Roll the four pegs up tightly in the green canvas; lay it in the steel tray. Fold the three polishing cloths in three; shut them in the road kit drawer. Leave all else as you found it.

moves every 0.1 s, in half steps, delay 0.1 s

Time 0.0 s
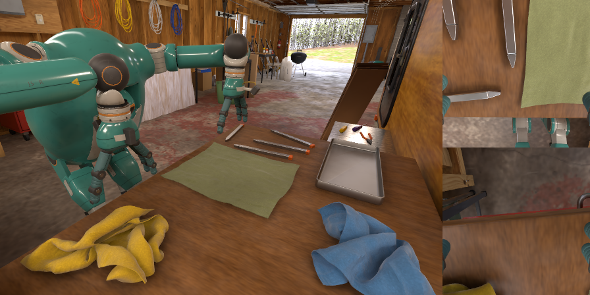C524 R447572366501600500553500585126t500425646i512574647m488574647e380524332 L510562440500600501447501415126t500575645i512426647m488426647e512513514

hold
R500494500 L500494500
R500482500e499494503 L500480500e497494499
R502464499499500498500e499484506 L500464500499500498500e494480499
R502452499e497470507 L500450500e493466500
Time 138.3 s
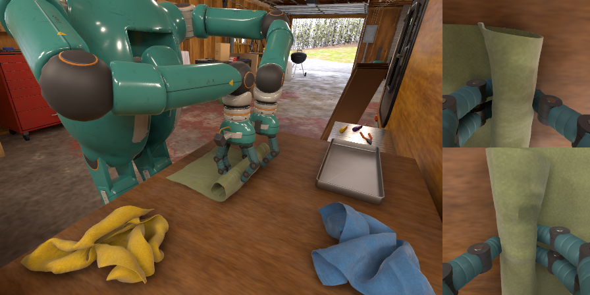C524 R512575380506600496415507552024t500479645i512521647m488519646e451516334 L528579407497600502585504448019t500518645i512483646m488482646e542487471

hold
hold
L500502500
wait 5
R500502500497500495500 L500500500496500493500
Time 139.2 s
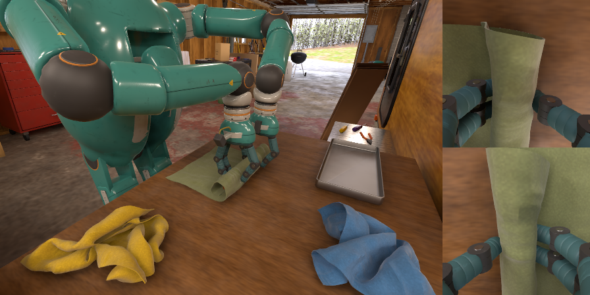C524 R512575380506600496415507552024t500479645i512521647m488519646e451516334 L528579407497600502585504448019t500518645i512483646m488482646e542487471

R498500501493500488500 L497498499493500488500
R495498503491500485500 L496498500491500485500
R496498505489500483500 L497496502488498481500
R496498505488500481500 L497496502487498480500
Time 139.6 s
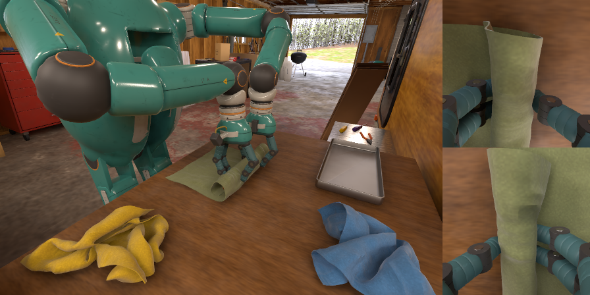C524 R511575380512599492415514552024t500479645i512521647m488519647e450516334 L528579407503600499585497448018t500518645i512483646m488482646e543485471

R495496503487500480500 L497496502486500478500
R493496504486500478500 L497494502485500476500
R493496504485500476500 L497494502487500475500
R492498505485500476500 L495496503487500475500
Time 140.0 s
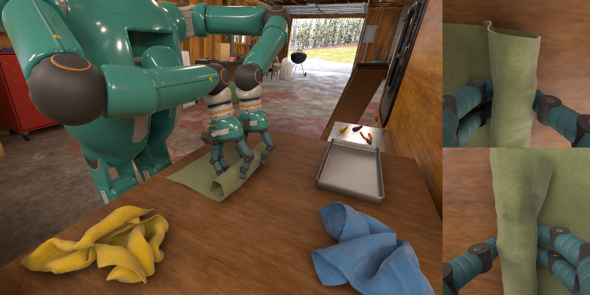C524 R511574381528594482420534549024t500479645i512521647m488519647e448517333 L527578407520597488583476450018t500517645i512483646m488482646e543484473

R493500504487500475500 L495498503484500475500
R494500506487500475500 L495498503484500475500e497512492
R493498504485500476500 L495498503484500475500
R493498504486500478500 L494496501485500476500
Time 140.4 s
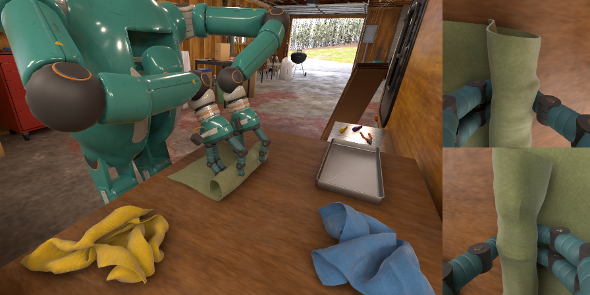C524 R510574382546584472428554544024t500480645i512521647m488520647e446520333 L526577408538590478577456453017t500517645i512483646m488482646e543486471

R494502506487500480500 L494498501486500478500
R496500505488500481500 L497498502487500480500
R496500505489500483500 L497498502488500481500
R495500503491500485500 L496500500489500483500
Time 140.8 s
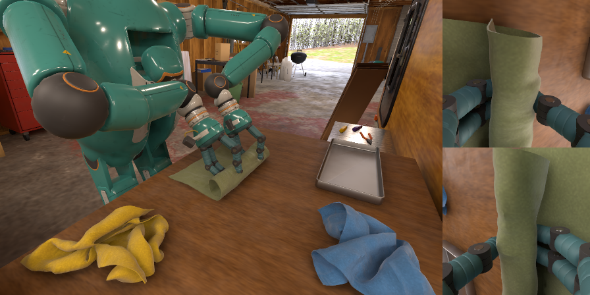C524 R509574382559572464438569538024t500480645i512521647m488520647e446523335 L526576408552579469568439459017t500517645i512483646m488482646e542491470

R497502502493500488500 L496500500492500486500e493514485
R499500503496500493500 L498500501495500492500
hold
hold
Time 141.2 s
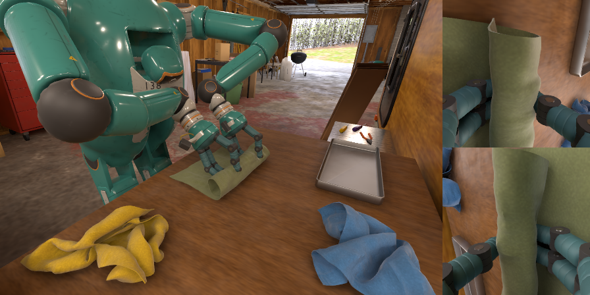C524 R508573383565564460445576534024t500480645i512521647m488520647e446525336 L526576408560572464561430462017t500516645i512483646m488482646e541494467

R500500500
hold
R500500500501500502500
R502498499507500512500t500504498i500496498m500497498
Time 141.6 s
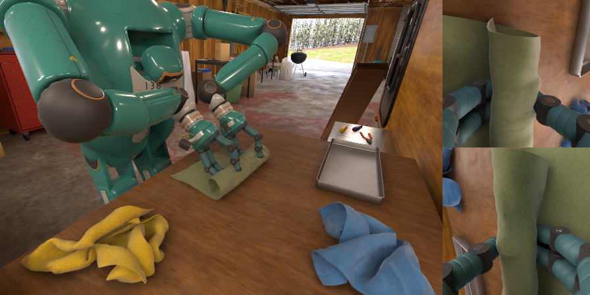C524 R508573383565564460445576534024t500480645i512521647m488520647e446525336 L526576408560572464561430463017t500516645i512483646m488482646e541494467

R503496498513500525500t500492500i500507500m500508500
R502496499515500528500t500484501i500514500m500515500
R502498499515500524500t500483501i500514500m500515500 Li500510497
R503498498512500519500t500489500i500511499m500512499 Lt500492497m500509497
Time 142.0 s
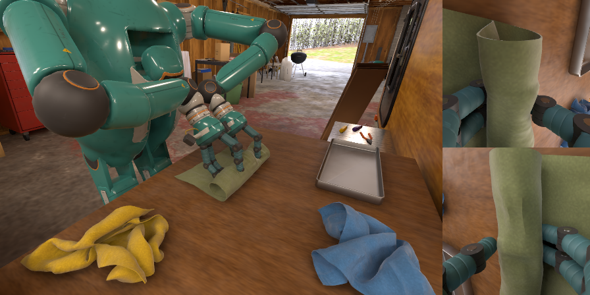C524 R508573383553578466434563540044t500469646i512531647m488530647e447522335 L526576408560572464561430463007t500510642i512487645m488485645e541494467

R503498498511500517500t500496500i500505499m500507499 Li500507498m500510497
R503500498509500515500i500501500m500501500
R501500497508500514500i500499500m500498500 Lt500492497i500506498
R502498499508500514500 Li500506498
